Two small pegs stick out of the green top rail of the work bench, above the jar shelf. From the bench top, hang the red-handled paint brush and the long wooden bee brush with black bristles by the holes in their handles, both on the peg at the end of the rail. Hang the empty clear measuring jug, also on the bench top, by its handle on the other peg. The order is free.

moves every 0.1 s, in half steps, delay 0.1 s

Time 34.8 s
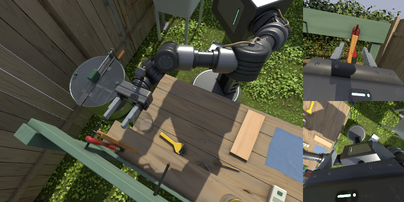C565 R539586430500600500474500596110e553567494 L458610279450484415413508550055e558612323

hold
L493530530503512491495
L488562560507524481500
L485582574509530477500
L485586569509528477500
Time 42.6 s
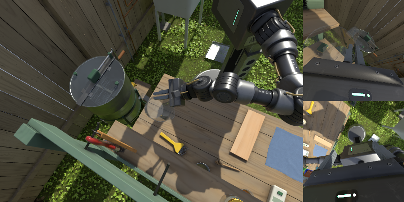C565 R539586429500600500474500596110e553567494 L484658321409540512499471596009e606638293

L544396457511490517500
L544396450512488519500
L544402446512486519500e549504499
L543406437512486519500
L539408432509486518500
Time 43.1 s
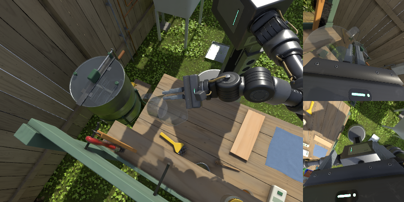C565 R539586430500600500474500596110e553567494 L495632308403525505495460592009e619639292

L537414421509484518500
L533418415507482519500
L531426408507482519500
L528432403506482517500
L528434399506480517500
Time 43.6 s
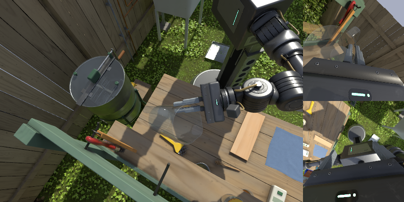C565 R539586430500600500474500596110e553567494 L504613285401510492488453587009e624641292

L527436397506480517500
L525440398505480516500
L522444405504482514500e497486502
L515464438504486509500e499486503
L507482474
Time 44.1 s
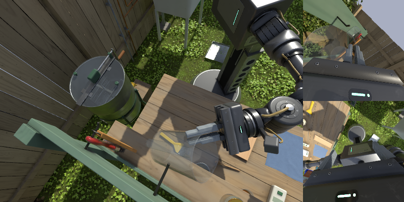C565 R539586429500600500474500596110e553567494 L510599262403499477481447582009e623639293

hold
hold
hold
hold
hold
L491500482499500503500
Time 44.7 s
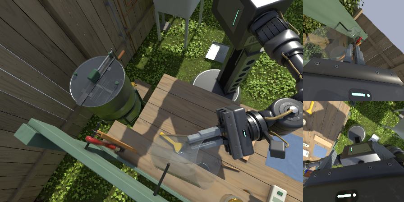C565 R539586430500600500474500596110e553567494 L510599261403499476480446582009e623639293

L480502465
L474504455498500501500
L475504457498500501500
L481508470
L485512484
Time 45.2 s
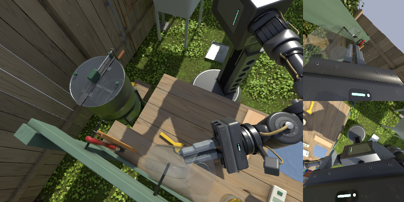C565 R539586429500600500474500596110e553567494 L505600252403498476481447582009e618637293

L490514495
L491516501
L492518503
L492516503
L496510500
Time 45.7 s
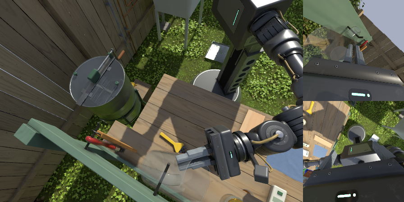C565 R539586430500600500474500596110e553567494 L502604251403498476481447582009e618638293

hold
hold
hold
L500504500500500500531
hold
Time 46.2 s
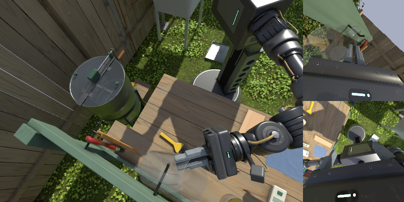C565 R539586430500600500474500596110e553567494 L502605251403497476482447583009e618639293

hold
hold
L501498502
hold
L506496501
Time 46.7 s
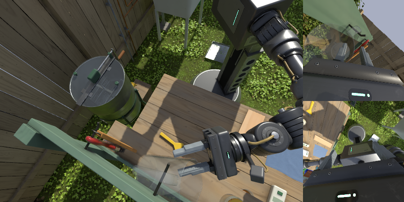C565 R539586430500600500474500596110e553567494 L502605251403497476481447583040e618639292

L526492500
L549484502
L565482513
L569484529
L567490557
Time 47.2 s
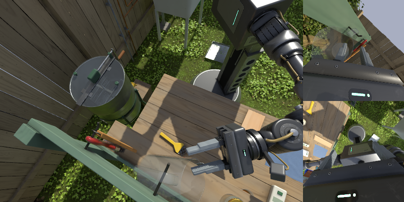C565 R539586429500600500474500596110e553567494 L513602253403497476481447583040e625642292

L565492579
L565494589
L560496585
L538498556
hold
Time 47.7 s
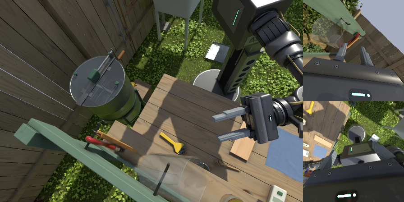C565 R539586430500600500474500596110e553567494 L529601272403497476481447583040e635651293

hold
hold
hold
hold
L502498503
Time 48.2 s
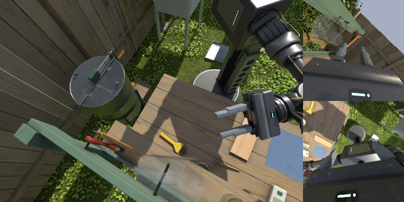C565 R539586429500600500474500596110e553567494 L528601272403497476481447583040e635650293

L503496505
hold
hold
hold
hold
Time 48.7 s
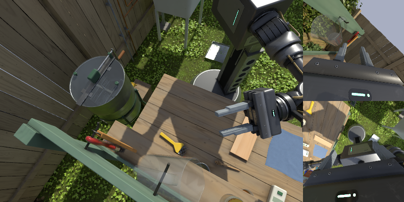C565 R539586430500600500474500596110e553567494 L529601273403497476481447583040e635650293

hold
hold
hold
L498500501
hold
hold
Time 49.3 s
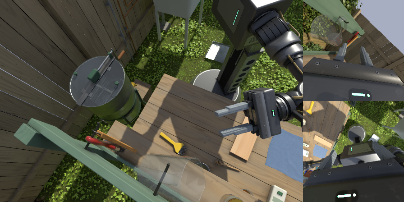C565 R539586430500600500474500596110e553567494 L529601273403497476481447583040e635650293

hold
hold
hold
hold
hold
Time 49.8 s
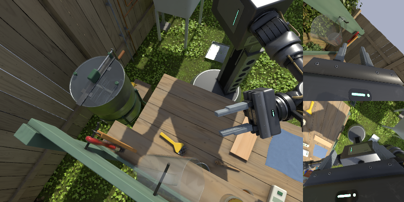C565 R539586430500600500474500596110e553567494 L529601273403497476481447583040e635650293

hold
hold
hold
hold
hold
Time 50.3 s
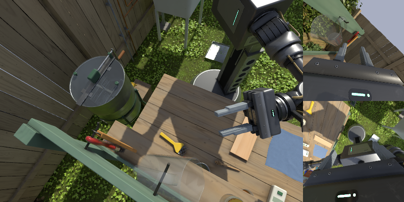C565 R539586430500600500474500596110e553567494 L529601273403497476481447583040e635650293

done
